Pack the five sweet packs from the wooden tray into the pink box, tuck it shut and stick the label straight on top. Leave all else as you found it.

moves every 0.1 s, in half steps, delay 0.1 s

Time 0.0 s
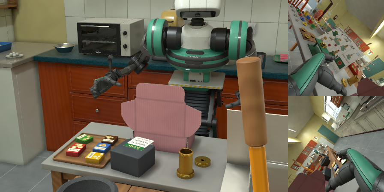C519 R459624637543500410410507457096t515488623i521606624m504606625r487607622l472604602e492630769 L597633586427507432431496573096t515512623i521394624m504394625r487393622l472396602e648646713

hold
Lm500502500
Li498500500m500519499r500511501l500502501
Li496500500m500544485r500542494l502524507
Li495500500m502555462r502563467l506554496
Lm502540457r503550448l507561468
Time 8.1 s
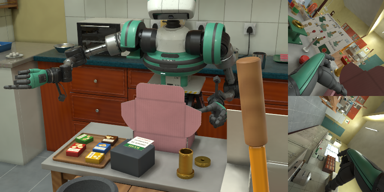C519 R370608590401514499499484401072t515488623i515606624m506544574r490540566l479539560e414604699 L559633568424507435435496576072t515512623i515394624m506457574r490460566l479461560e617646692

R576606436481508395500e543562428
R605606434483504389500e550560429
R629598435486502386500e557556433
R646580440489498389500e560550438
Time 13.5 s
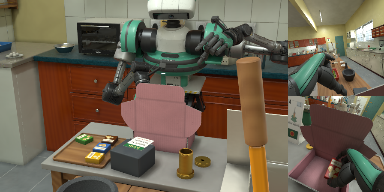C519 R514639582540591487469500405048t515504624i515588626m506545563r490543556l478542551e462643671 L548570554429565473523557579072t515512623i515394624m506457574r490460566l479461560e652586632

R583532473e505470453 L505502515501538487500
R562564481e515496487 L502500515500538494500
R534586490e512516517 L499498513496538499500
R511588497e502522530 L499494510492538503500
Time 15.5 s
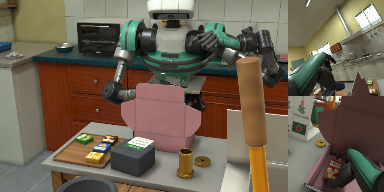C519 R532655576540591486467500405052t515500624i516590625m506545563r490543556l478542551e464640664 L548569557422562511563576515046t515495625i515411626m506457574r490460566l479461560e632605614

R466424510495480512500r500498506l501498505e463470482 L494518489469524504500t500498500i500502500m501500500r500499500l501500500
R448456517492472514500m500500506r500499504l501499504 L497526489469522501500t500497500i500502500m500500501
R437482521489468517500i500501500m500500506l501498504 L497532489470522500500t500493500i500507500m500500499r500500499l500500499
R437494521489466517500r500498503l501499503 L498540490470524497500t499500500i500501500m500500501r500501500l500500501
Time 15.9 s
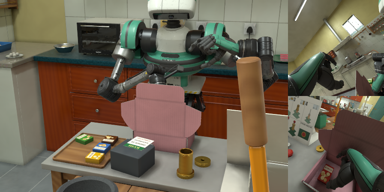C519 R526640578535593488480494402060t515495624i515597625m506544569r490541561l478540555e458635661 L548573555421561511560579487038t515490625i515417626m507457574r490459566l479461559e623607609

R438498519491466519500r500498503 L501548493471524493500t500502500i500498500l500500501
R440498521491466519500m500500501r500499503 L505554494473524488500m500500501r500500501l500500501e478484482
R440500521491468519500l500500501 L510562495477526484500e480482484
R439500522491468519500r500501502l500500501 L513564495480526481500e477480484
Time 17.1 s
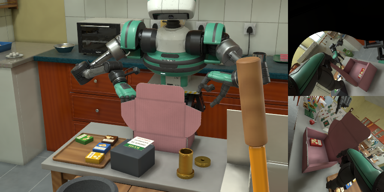C519 R486639591505598481554482418060t515495624i515598625m506544574r490540566l478539560e424620686 L556607553450584520555549433038t515490625i515417626m506457574r490460566l479461560e610599601

R437506515491468519500
R438506514491466519500
R445504506491466519500
R455504496491466519500
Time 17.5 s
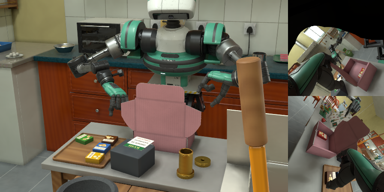C519 R471640594497596473576485437060t515495624i515598625m506544574r490540566l478539560e418612695 L556607553450584520556549433038t515490625i515417626m506457574r490460566l479461560e611599601

R470502480491466519500
R480502465489466520500
R493504449489468520500
R501512443491470519500
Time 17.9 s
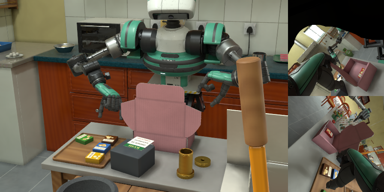C519 R465641590491594466589492455060t515495624i515598625m506544574r490540566l478539560e418612691 L556607553450584520556549433038t515490625i515417626m506457574r490460566l479461560e611599601

R503538456493476513500
R503560476495486509500
R501550490497494503500
R500520497
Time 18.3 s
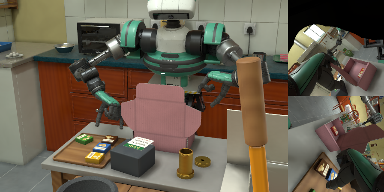C519 R465650581488591460596500472060t515495624i515598625m506544574r490540566l478539560e423617682 L556607553450584520556549433038t515490625i515417626m506457574r490460566l479461560e611599601

R500504500
R501500501499500501500
hold
hold
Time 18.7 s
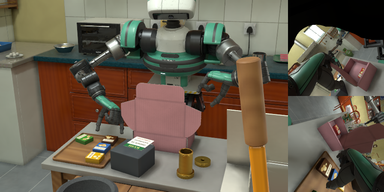C519 R465651580488591460596500472060t515495624i515598625m506544574r490540566l478539560e423617682 L556607553450584520556549433038t515490625i515417626m506457574r490460566l479461560e611599601

R500506500t500504500i500497500
R500512503t500506500i500491500
R502516504t500506500i500495500
R502516504t500506500i500495500
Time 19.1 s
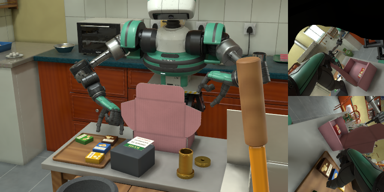C519 R465653581488591459596500472052t515500624i515592625m506544574r490540566l478539560e423618683 L556607553450584520556549433038t515490625i515417626m506457574r490460566l479461560e611599601

R503524503t500503500
R501532501t500507500i500493500m500500499r500500499l501500499
R500532500t500502500i500499500m500500501r500500501l501500500
R500526500t500506500i500495500m500500499r500500499l500500499
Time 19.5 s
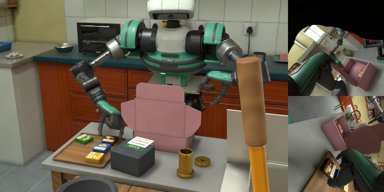C519 R466657581488591459596500473046t515505624i516588626m506544574r490540566l479539559e424619684 L556607553450584520556549433038t515490625i515417626m506457574r490460566l479461560e611599601

R500514500t500499500i500501500m500500501r500500501l500500501
Rt500499500
hold
hold
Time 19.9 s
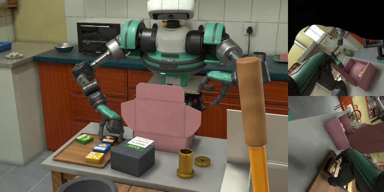C519 R465661581488591459596500472043t515507624i515587626m506544574r490540566l479539560e425620684 L556607553450584520556549433038t515490625i515417626m506457574r490460566l479461560e611599601

Rt500503500i500498500
Rt500509500i500492500
Rt500512500i500488500
Rt500511500i500489500
Rt500503500i500497500m500500499r500500499l500500499
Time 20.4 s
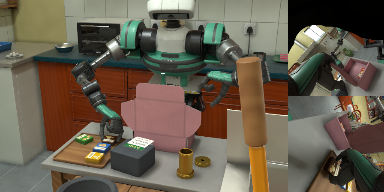C519 R465661581488591459596500472030t515515624i515578626m506544575r490540567l479539560e425620684 L556607553450584520556549433038t515490625i515417626m506457574r490460566l479461560e611599601

Rt500506499i500494499m500500497r500500497l500500498
R501494501t501510498i501490498l501500497
R500468500t501510499m500500497r500500497e491484497
R501438501500502500500t501512498i501488498m500500497r500500497l501501497
R506418508500510500500t500512499m500500497r500500497
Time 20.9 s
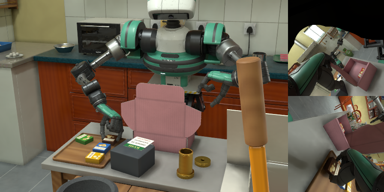C519 R465657581488591459596500472029t515516624i515576625m506544571r490540563l479539557e423618684 L556607553450584520556549433038t515490625i515417626m506457574r490460566l479461560e611599601

R513418521500518500500m500500497r500500497l500500498
R521440528500528500500m500500497r500500497l500500498
R525468532500536500500
R531486526500540500500m500500497r500501497l500501498
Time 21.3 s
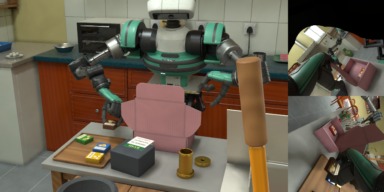C519 R468643584483591461592500461028t515517624i515576625m506544567r490540560l479540554e421614685 L556607553450584520556549433038t515490625i515417626m506457574r490460566l479461560e611599601

R535492521500540500500
R539494511501538499500m500500497l500501498
R543494504501538499500
R545492498500540500500m500501498r500501499l500501499
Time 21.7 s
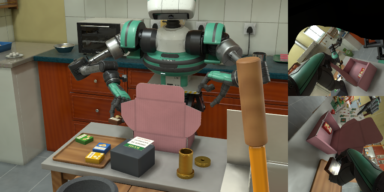C519 R475641589473591467578500437028t515517625i515576625m506544564r490541557l478541552e422616686 L556607553450584520556549433038t515490625i515417626m506457574r490460566l479461560e611599601

R546492494500540500500
R546494491500540500500
R546496491501538501500r499502499
R548494490500538503500
